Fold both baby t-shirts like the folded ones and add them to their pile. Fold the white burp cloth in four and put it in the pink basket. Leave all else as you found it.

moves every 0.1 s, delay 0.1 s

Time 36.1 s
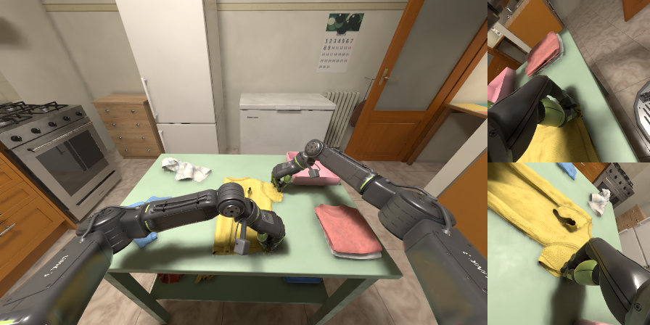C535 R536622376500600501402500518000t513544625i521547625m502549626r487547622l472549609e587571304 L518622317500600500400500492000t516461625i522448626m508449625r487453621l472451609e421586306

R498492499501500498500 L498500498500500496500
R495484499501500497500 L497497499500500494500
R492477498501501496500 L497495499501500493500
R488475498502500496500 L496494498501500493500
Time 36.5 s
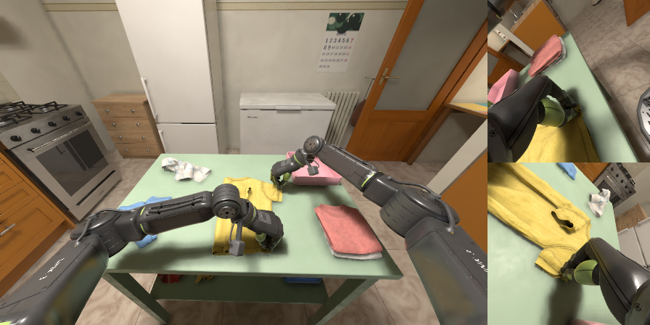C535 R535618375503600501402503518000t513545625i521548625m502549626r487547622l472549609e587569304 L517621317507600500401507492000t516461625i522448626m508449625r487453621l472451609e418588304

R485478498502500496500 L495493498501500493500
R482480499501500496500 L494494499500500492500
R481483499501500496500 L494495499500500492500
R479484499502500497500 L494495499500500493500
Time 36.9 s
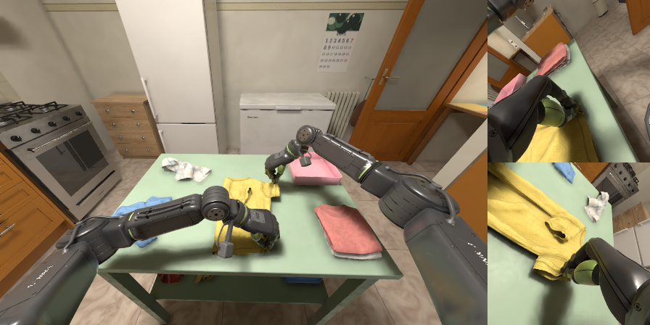C535 R529609375509600503402508518000t513545625i521548625m502549626r487547622l472549609e585564306 L516619316518598501402518493000t516461625i522448626m508449625r487453621l472451609e412590301

R478487498502500497500 L495495499501501493500
R476489499501500497500e484490505 L494496499501501493500
R476491499501500497500e482488507 L494496499500500494500
R475492499502501497500e482492506 L493497500500500494500
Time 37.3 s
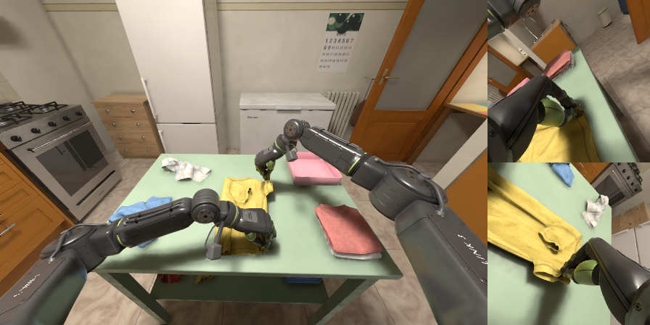C535 R519604375514599505403513519000t513545625i521548625m502549626r487547622l472549609e580560309 L514617316528596502404528494000t516461625i522448626m508449625r487453621l472451609e407592297

R475496498501501497500e480496506 L493498499500500493500
R475498498501500497500 L494498499501500493500
R475501499502500496500 L494500499500501493500
R475502499502500496500 L495499499500501493500
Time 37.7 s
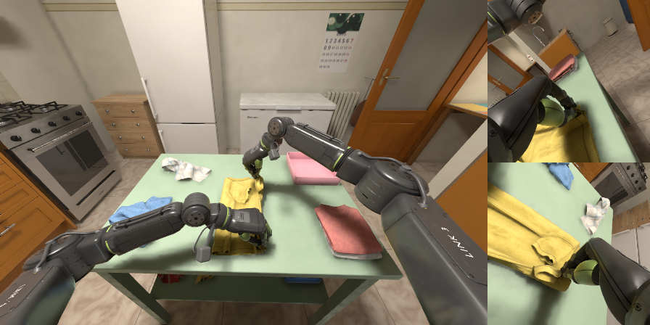C535 R509603375519598507403517520000t513545625i521548625m502549626r487547622l472549609e572557311 L512617316537593502407537494000t516461625i522448626m508449625r487453621l472451609e402593292

R475504499502500497500 L494500499500500493500
R477508498502500497500 L495501499501500493500
R479511498502500496500 L495502499501500493500
R481514498501500496500 L496503499501501492500
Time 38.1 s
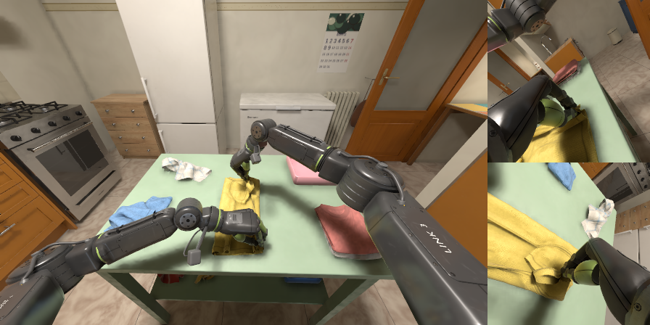C535 R499606375524597510405522520000t513545625i521548625m502549626r487547622l472549609e563557313 L510617317547588503412547495000t516461625i522448626m508449625r487453621l472451609e399596287

R483516499501500496500 L496503499500501492500
R486520499502500496500 L496504499500500492500
R490521499502500496500 L497505499501500492500
R495517498502500497500 L499504499501500494500
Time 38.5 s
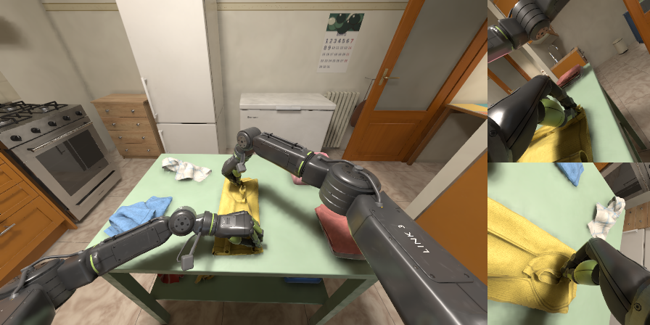C535 R492614375531595511406528521000t513545625i521548625m502549626r487547622l472549609e554559313 L508618316557582503418557495000t516461625i522448626m508449625r487453621l472451609e396600281

R498512498 L500503499500500496500
R500506499501500499500e495500501 L501501499500500497500
L501500499500500499500
hold
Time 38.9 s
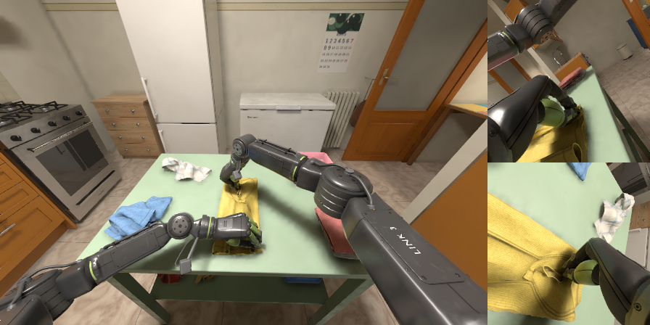C535 R491619375533593513407530521000t513545625i521548625m502549626r487547622l472549609e551561313 L508619317562578503422562496000t516461625i522448626m508449625r487453621l472451609e396603278

hold
R501499499
hold
R502499499 L502499499
hold
R502499499 L502499499
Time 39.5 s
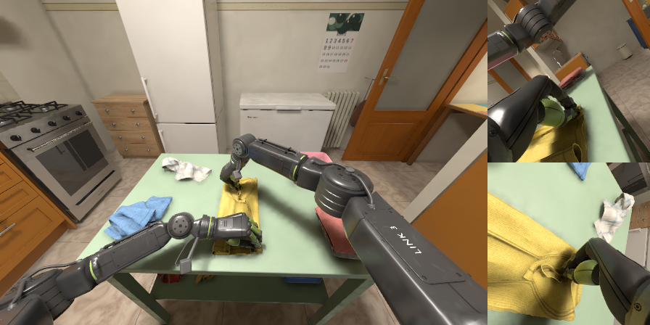C535 R491618375533593513407530521000t513545625i521548625m502549626r487547622l472549609e551561313 L508619316562579503421562496000t516461625i522448626m508449625r487453621l472451609e396603278

hold
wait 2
L499499499
L496499499
L495498499
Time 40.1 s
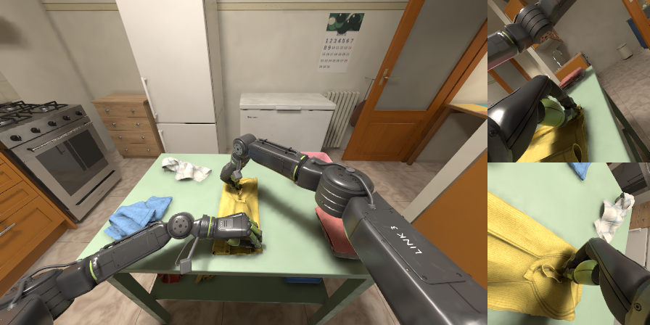C535 R491619375533593513407530521000t513545625i521548625m502549626r487547622l472549609e551561313 L507619316562579503421562496000t516461625i522448626m508449625r487453621l472451609e396603278

L495498499
L495499499
L495499499
hold
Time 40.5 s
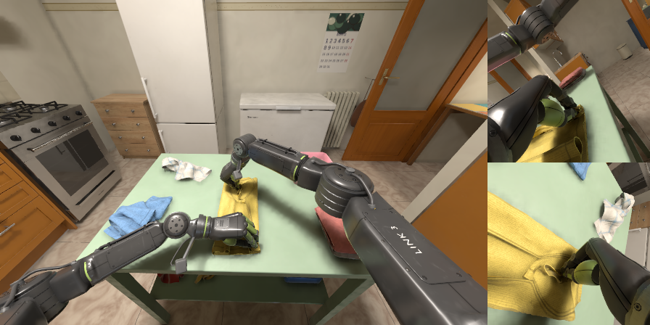C535 R491618375533593513407530521000t513545625i521548625m502549626r487547622l472549609e551561313 L505619316562579503421562496000t516461625i522448626m508449625r487453621l472451609e395602276

hold
hold
R500499499t507537480i497481490m503490494r500502500l499502500 L499499499t504463480i497523489m497510495r500498501l500498501
R498499499t504514493i499497498m502502498r499512501l499508501 L498498499t501483492i499506496m497499498r499488501l498491501
R497498498t502487499i500517501m502518499r499521501l499520501 L497497499t499509499i499486500m498484500r499479501l499480501
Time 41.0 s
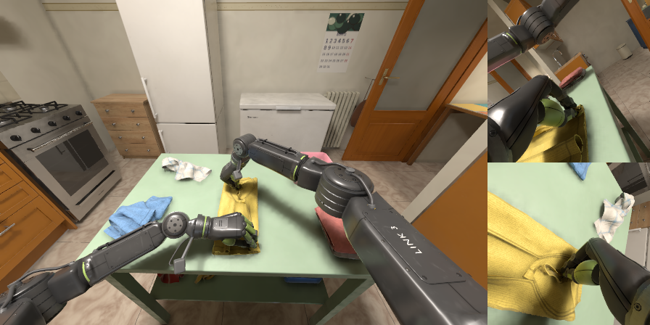C535 R491619375533593513407530521000t513545625i521548625m502549626r487547622l472549609e551561313 L504619316562579503421562496000t516461625i522448626m507449625r487453622l472451609e394602276

R497498498t502480500i501521500m502521500r500521500l500521500 L497497499t500519500i499481500m499478501r499478500l499479500
R498498499t501473500i500517500m501519500l501514499 L497498499t500523501i499480499m499479501r501486499l502484499
R498498499t500483501i499512500r501508499l501507499 L498498499t500515501i500489499m499491500r501492499l502492499
R497498499i499505500l501504499 L498497499t500505500i500497499l501496499
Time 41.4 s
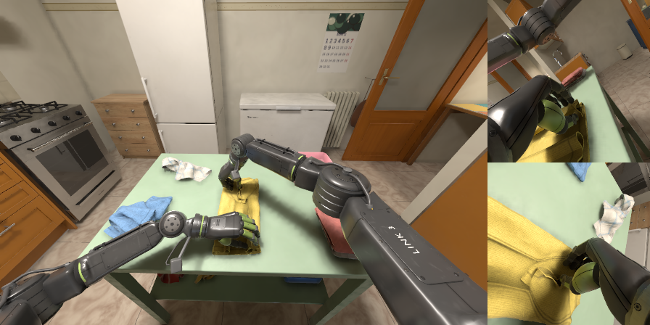C535 R490618375533593513407530521025t515529624i522567626m504569625r487569622l472570610e550561313 L503618316562579503421562496029t515475624i521431626m504429626r487430622l471429610e393602275

R497498499500500501500t500499500 L497497499
R495496499500500503500 L494496499t500502500e495495499
R494494498501499506500l500501500 L491495499e493494497
R492491498502498509500 L487493499e491493494
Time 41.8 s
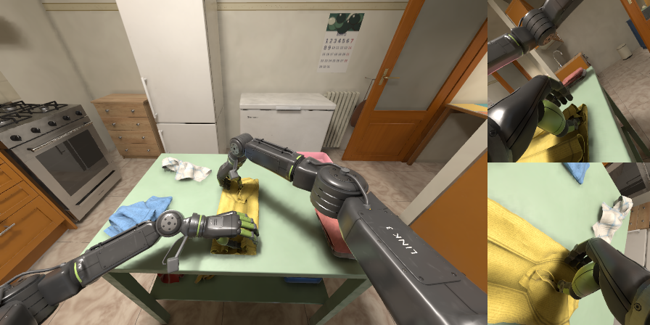C535 R488618375532594513407528521036t515521624i521572626m504572625r487573621l472574609e548561313 L501617316562579503421562496036t515479624i521427625m504427625r487427621l472426609e391600274

R492489498501498512500 L485490498t500500501
R495486499500501511500 L483488498500498503500
R500485499498503508500 L484486499499495506500t500499500
R502484499497504507500 L485485500499494508500
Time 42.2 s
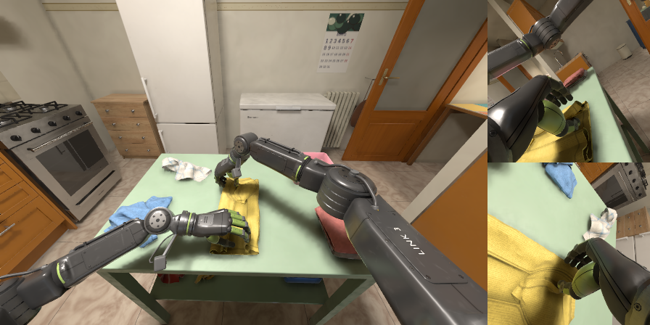C535 R484614375517597514403514520036t515521624i521572626m504572625r487573621l472575609e553562313 L494614316560580504420560495037t515480625i521427625m504427625r487427621l472425609e386596272

R503484498497505506500 L486484501498494508500
R505483498496506505500 L487483502498493508500
R507482498496506505500 L488483502499493509500
R509482497496506505500 L489483503499494509500
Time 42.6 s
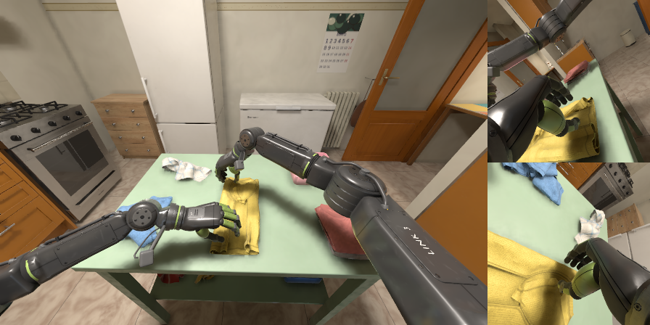C535 R485608374509599508404507527036t515521624i521572626m504572625r487573621l472575609e557561313 L487608317550586507415551485036t515479624i521427625m504427625r487427621l472425609e381587271

R511482497496505504500 L489482504499494508500
R512482497497505504500 L491482504499494507500
R514483497497505504500e515494499 L492483505499494507500
R513486497498503503500e514494498 L495486504499496506500
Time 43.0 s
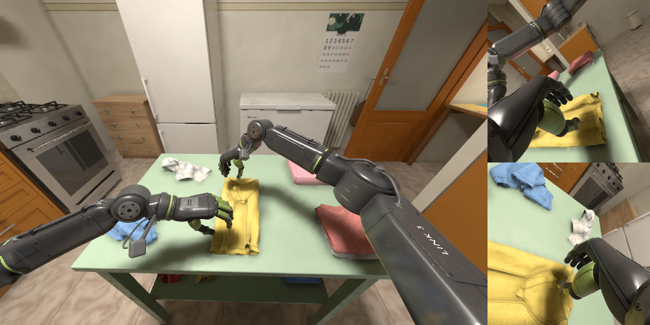C535 R488600373503600502406502534036t515521624i521572626m504572625r487573621l472575609e563559313 L482601319539592510411540477036t515479624i521427625m504427625r487427621l472425609e378579273

R510490498498502502500e509496498 L497489502499497504500
Re504498499
L500498499
hold
